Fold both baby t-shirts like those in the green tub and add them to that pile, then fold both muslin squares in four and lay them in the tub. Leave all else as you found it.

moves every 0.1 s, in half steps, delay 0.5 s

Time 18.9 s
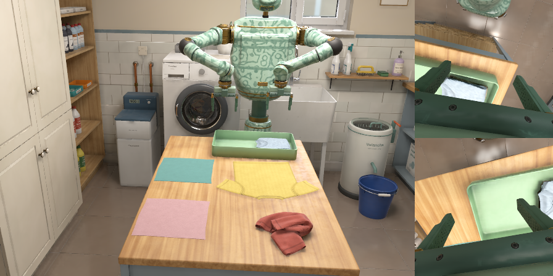C521 R531653740500600500600500493110e483575786 L609657761500600501600500495110e675569761

B500537500
B500534500
B500530500
B500525500
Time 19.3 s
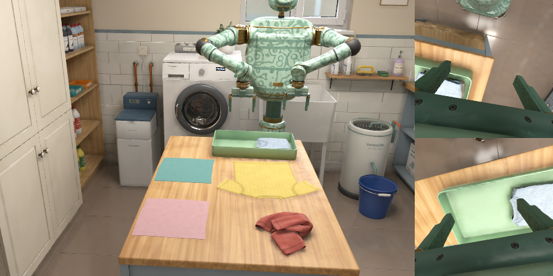C521 R553653739500600500600500493110e504575785 L631657760500600501600500495110e697569759

B500521500
B500517500
B500512500
B500507500
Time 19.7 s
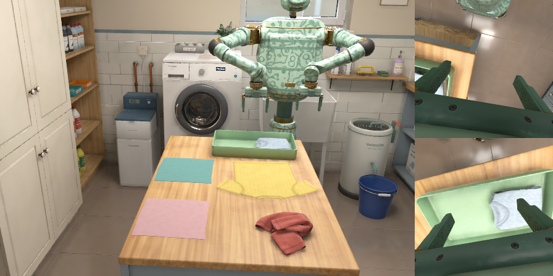C521 R569653738500600500600500493110e519575784 L646657759500600501600500495110e712569758

hold
hold
hold
hold
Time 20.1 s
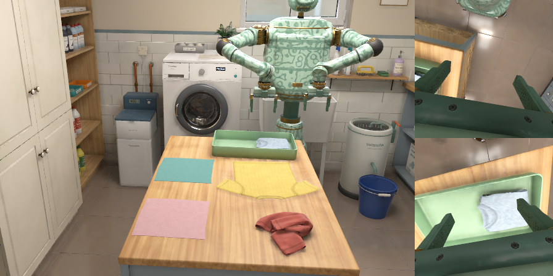C521 R578653738500600500600500493110e527575783 L655657758500600501600500495110e720569758

hold
hold
hold
R496500502500506500460 L508498498500506500460
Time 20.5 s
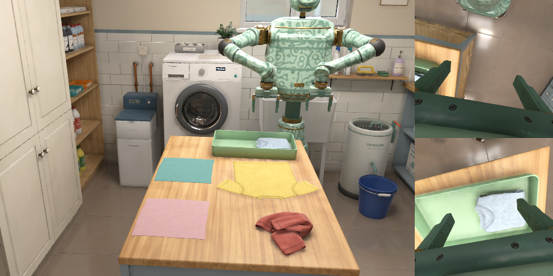C521 R578653738501600500600499493110e528575783 L656657758500600501600500495110e720569758

R494500502500514500460 L518498495500514500460
R492500504500522500460 L528498492500524500460
R490498505500528500474 L533498490500530500464
R488500505500532500500 L535498488500530500500
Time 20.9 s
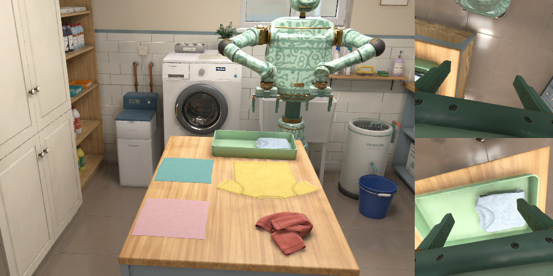C521 R579653738500600500600500493110e528575783 L656657758500600501600500495110e720569758

R486500507500532500500 L535498488498530500500
R486500507500530500500 L535498490498532500500
R488500505500530500500 L535498490500532500500
R488500505500532500500 L537498488500532498500
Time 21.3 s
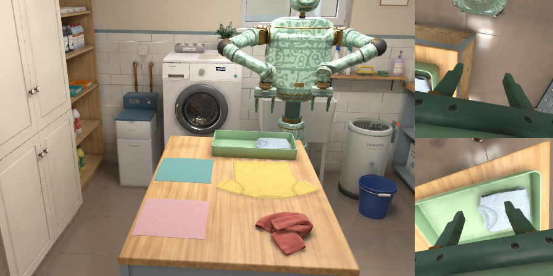C521 R577653738501600500598500481045e526576785 L661656757500600501598500482070e726569760

R488500507500530500500 L535498488500530498500
R486500507500530500500 L535498488500530500500
R486500507500530500500 L535498488498530500500
R488500505500530500500 L535498488498530500500
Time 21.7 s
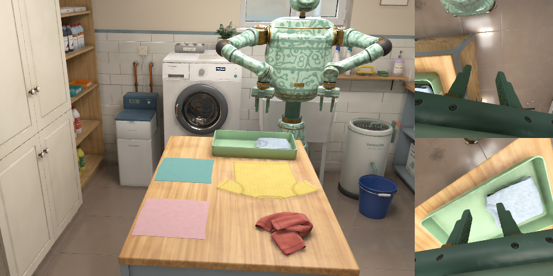C521 R574654739501600500591500458044e524577787 L668656754500600500591500458044e734569763

R488500505500532500500 L535498488500532500500
R488500505500532500500 L537498488500532500500
R488500507500530500500 L537496488500532498500
R486500507500530500500 L535496490500530498500
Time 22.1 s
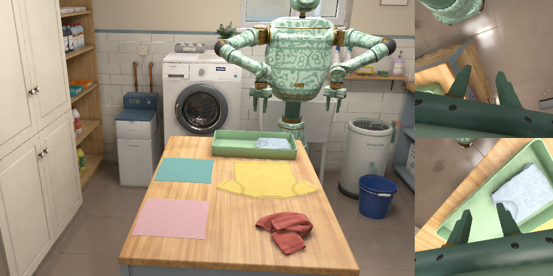C521 R571654740501600500578500437044e522577790 L676656751500600500579500438044e740569766

R486500505500532500500 L535498488498530500500
R488502505500532500500 L535498488498532500500
R488500507500530500500 L535498490500532500500
R488500507500530500500 L537498488500530500500
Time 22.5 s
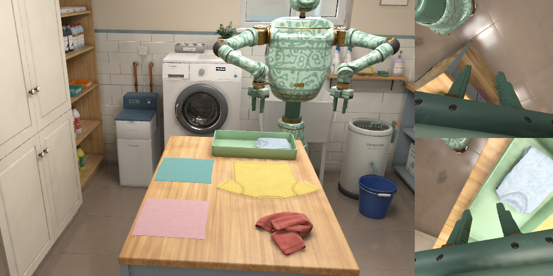C521 R569654741501600500560500420044e520578792 L685656749500600500561500421044e746569770

R488500505500530500500 L535498488500530500500
R486500505500530500500 L535498488500532498500
R486500505500530502500 L535498488498532498500
R486500507502532502500 L537498488498530500500
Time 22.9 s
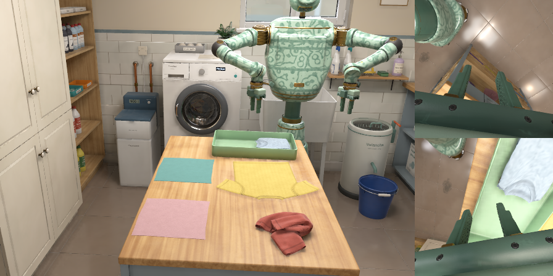C521 R566654742501600500540500408044e519579794 L692655746500600500540500408044e752569775

R488500507500530500500 L535498490500530500500
R490500505500524500500 L528498492500526500500
R494500502500518500500 L520498493500518500500
R496500502 L510498497
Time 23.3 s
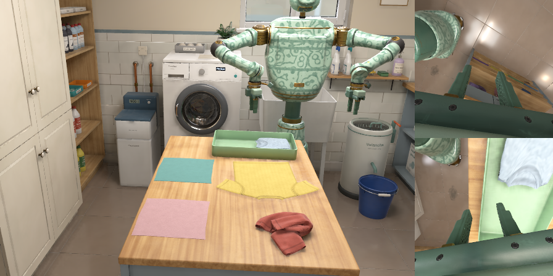C521 R563654744500600500514500401044e517580796 L701655743500600500514500401044e756569779

hold
hold
hold
L500500500 B500501499
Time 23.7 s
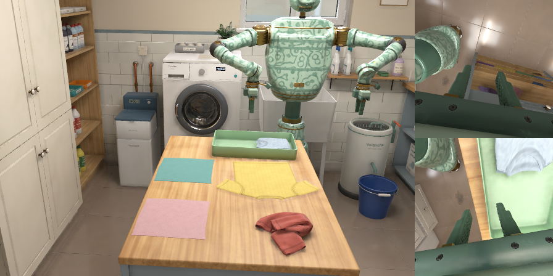C521 R561654745500600500496500400044e516580798 L707654741500600500496500400044e759569782

B500504494
B500509487
B500513480
B501517474
B501522467
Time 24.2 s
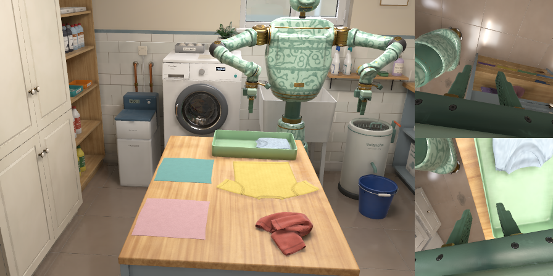C521 R560654745500600500494500400044e516580798 L708654741500600500494500400044e759569782

B501526461
B501530455
B501533450
B502537443
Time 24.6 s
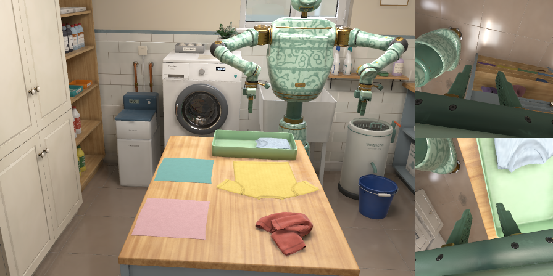C521 R560654748500600500490500401044e519580805 L707654737500600500490500401044e761569775

B502540439
R501500497 B502543436
B503546431
B503547428
